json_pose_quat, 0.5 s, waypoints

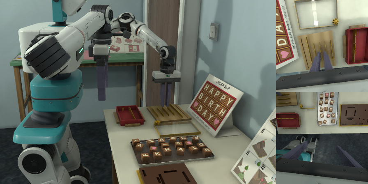R 260 -260 245, 0 0 -100, 0 -100 0, 128. L 535 81 57, -1 0 -100, -98 -20 1, 13. Base. Camera 335 -1200 562, 5 94 -33, 100 -5 2
{"right": {"position": [0.260, -0.260, 0.245], "rotation": [0.000, -1.000, 0.000, 0.000], "gripper": 0.128}, "left": {"position": [0.535, 0.081, 0.057], "rotation": [0.003, 0.775, -0.632, -0.005], "gripper": 0.013}, "base": [0.000, 0.000, 0.000]}

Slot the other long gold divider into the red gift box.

{"left": {"position": [0.595, 0.094, 0.054], "rotation": [0.001, 0.778, -0.629, -0.001]}}
